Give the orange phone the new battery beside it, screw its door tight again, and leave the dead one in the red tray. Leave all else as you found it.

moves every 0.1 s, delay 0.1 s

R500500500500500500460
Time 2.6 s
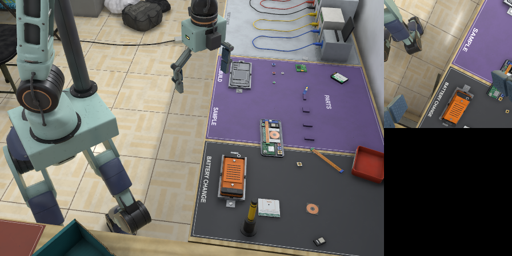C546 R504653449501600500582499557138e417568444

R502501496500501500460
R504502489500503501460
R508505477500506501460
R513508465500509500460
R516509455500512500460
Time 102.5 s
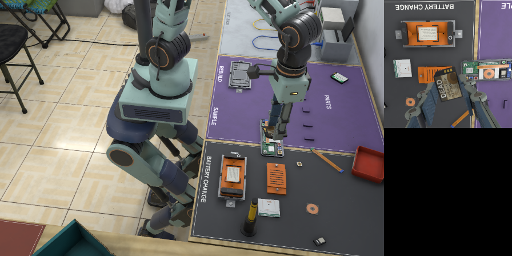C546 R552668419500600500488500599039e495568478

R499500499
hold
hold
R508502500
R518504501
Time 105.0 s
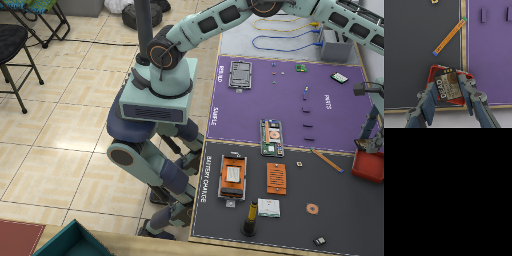C546 R619683421500600500492500600039e543599463

R521531499499503499500
R517534499500503499500
R509531499
R503525499
R501517500
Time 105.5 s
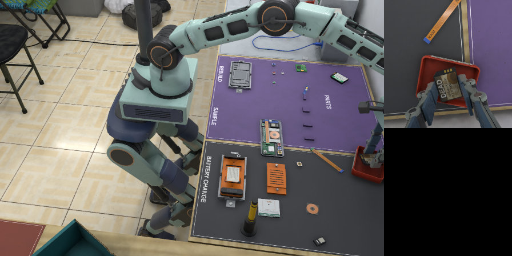C546 R627699421500600500496500600039e550611461

R500511500
R500508500
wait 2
R500501500
hold
R500501500500500500510
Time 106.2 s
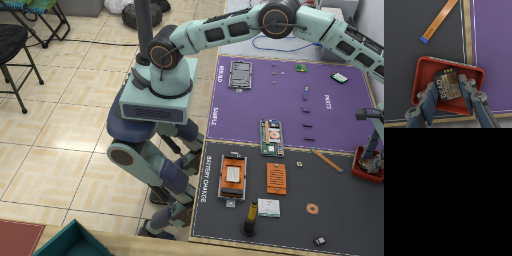C546 R627704421500600500496500600039e551612461

R500501500500500500508
hold
hold
R500498500
R500493500
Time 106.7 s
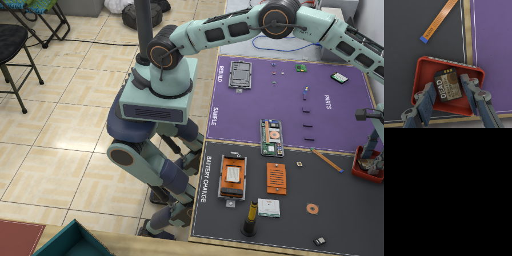C546 R627704421500600500496500600047e551613461

R500485500
R500474500
R500466502500499500507
R497462511500490501500
R494462522500480501500
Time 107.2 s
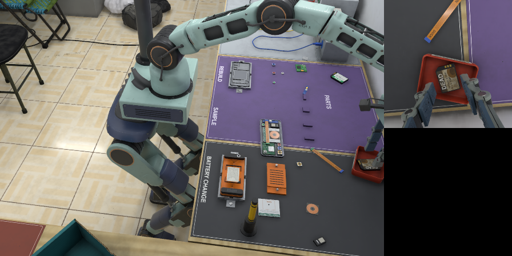C546 R627694421501600500495500600047e549609461

R490467533500470500500
R488473540500463500500
R488476543500461501500
R488476544501460501500
R488479540501464501500
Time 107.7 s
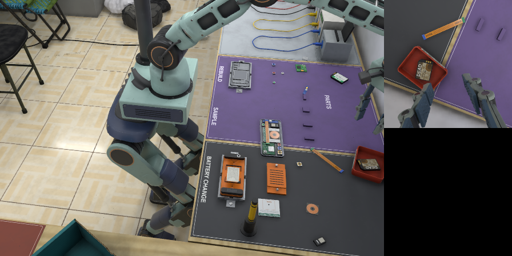C546 R622677439501600499442501582054e540593470

R490482534501469500500
R493486526501477500500
R496491516500485501500
R498497507500493501500
hold
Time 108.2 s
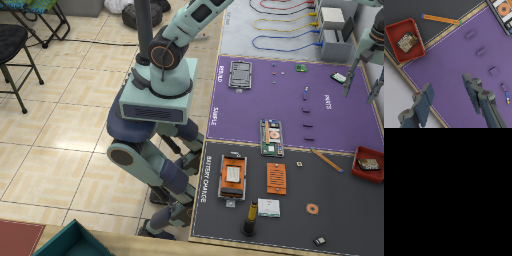C546 R617668455501600499410501543054e532585475

hold
hold
R502501505500505500500
R503503513500511500500
R506507525500520500500
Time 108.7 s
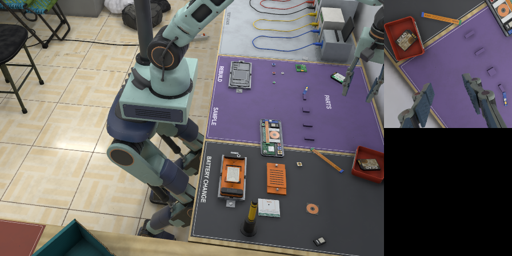C546 R617668457500600500411500547054e532585476

R508510534500529500500
R510513543500536500500
R511514546499539500500
R512514549499541500500
R512514549500541499500
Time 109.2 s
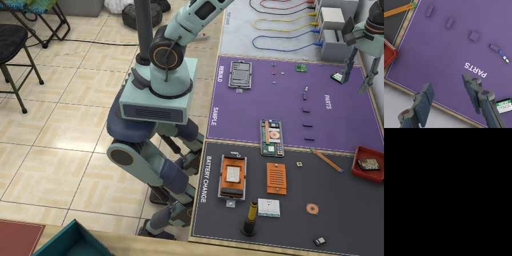C546 R621674475500600500447500585054e536586485

R512514549500542499500e511510530
R513514549500542499500e512513531
R513514550500541500500e512515530
R512514547500541500500
R512514548500541499500
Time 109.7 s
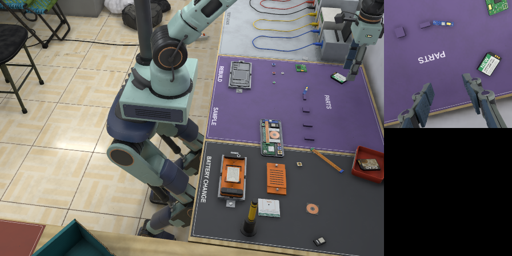C546 R628681502500600500521500598054e542593501

R511516546500539499500
R509523539500533499500
R507530527500524499500
R505527515500514500500
R502518505
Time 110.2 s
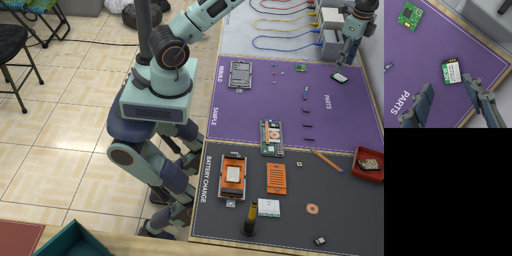C546 R633694525500600499577501564054e549605515

R500510500
hold
hold
hold
R500504500
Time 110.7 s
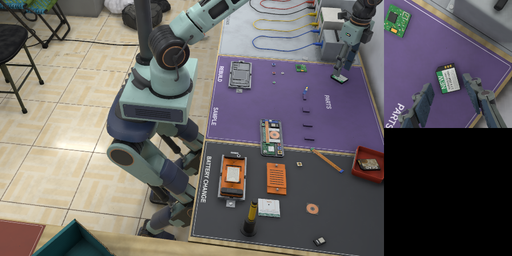C546 R633698525499600500578501562054e549606515

R500509500
R499513500500501500500
R499512500
R499510500
R500508500
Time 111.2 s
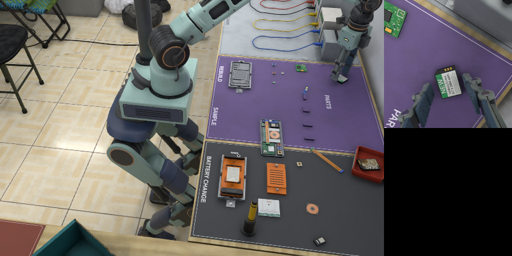C546 R633703525499600500579501562054e550607516

R500505501
hold
R500500500
R500500499500500500476
hold
hold
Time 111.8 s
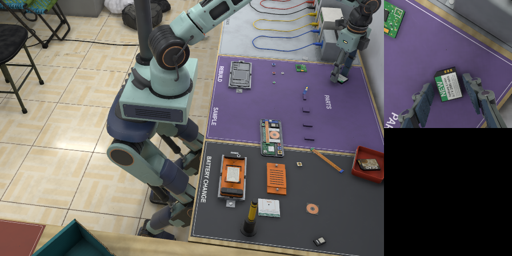C546 R633705525499600500579501562052e550608516

hold
hold
hold
hold
hold
R500491501
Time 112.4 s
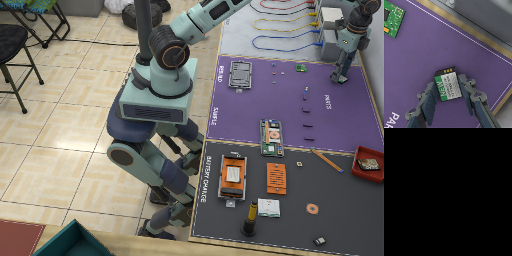C546 R633705525499600500579501562039e550608516

R499481500500499499500
R495467494500497499500
R488460487500493500500
R477468475501486501500
R468483465500480501500
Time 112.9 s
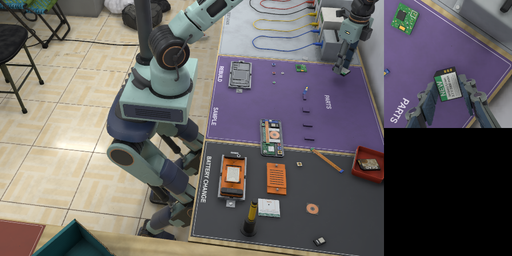C546 R630690521501600500573499568039e543596512

R463493459500477501500
R461498459500476501500
R461500459500476501500
R462500458500476501500
R462500458500476501500
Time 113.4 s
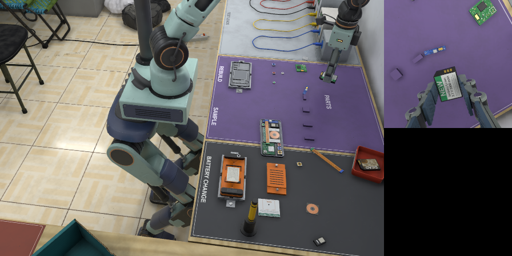C546 R612688502501600500542499591039e530583501

R462500459500476501500
R461500459499475501500
R461500460499476501500
R461500459500476501500
R462499458500476501500
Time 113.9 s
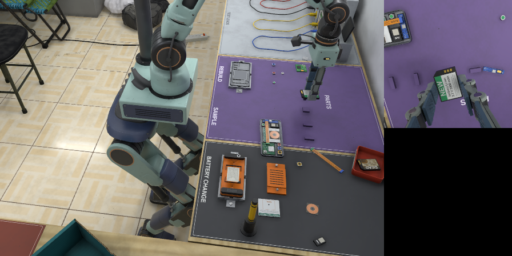C546 R589688477501600500494500600039e513572489

R462500458500475501500
R462500460500476501500
R462500459500476501500
R462499459500476500500
R462500459499475500500
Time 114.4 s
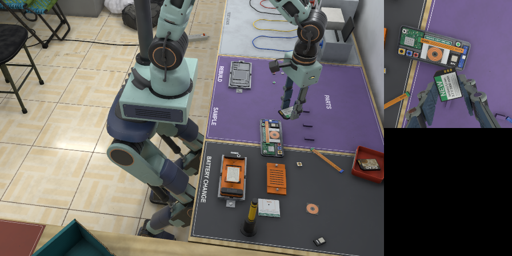C546 R568688454500600501450500587039e500568483

R461500459499475501500
R461500459500476501500
R461500458500476500500
R462500459500476500500
R463500459499475501500
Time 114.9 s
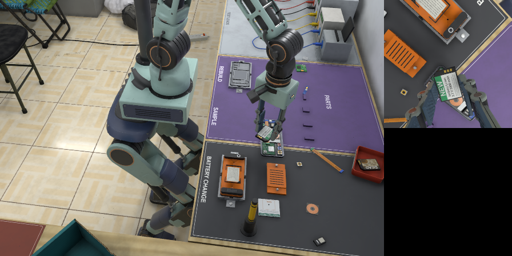C546 R547688432501600501418500557039e494567480

R463500459499475501500
R463502460499477500500
R467511466500480500500
R475520474500484500500
R487523485499490501500
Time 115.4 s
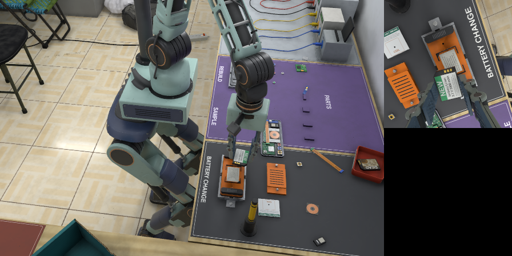C546 R528691411501600501402500519039e495569472

R495519495
R499511499
R500504500
hold
hold
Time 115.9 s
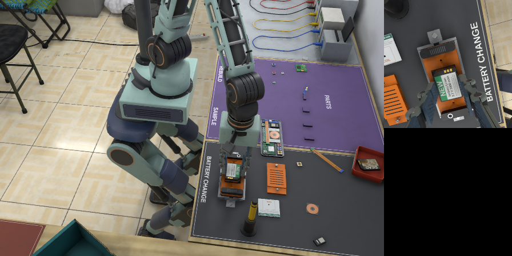C546 R526698408500600500401500513039e498570469

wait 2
R500502500
R501504500
R501505500
R500505500
hold
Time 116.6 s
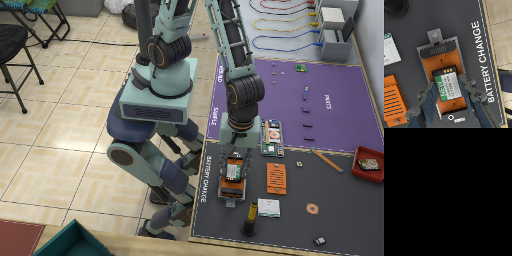C546 R526699408500600500401500513039e498571468

hold
hold
R500505500
R500508500
R500511500
R500514500
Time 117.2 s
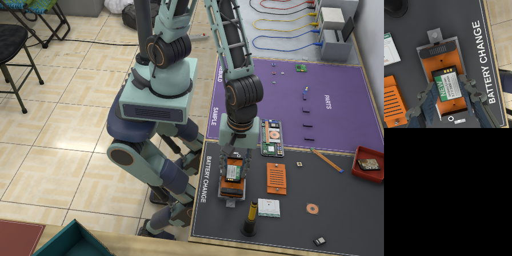C546 R526700408501600500401501513039e498571467

hold
hold
R500510500
R500506500
R500502500
R500498500
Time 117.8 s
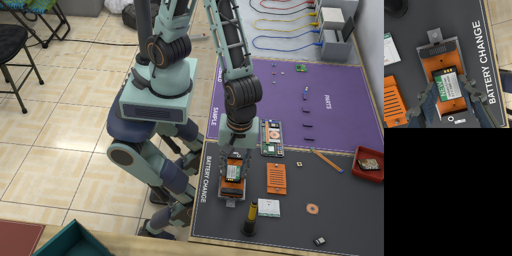C546 R526700408501600500401501513039e498571468

hold
R500498500
hold
hold
R500501500
R500502500500500500511
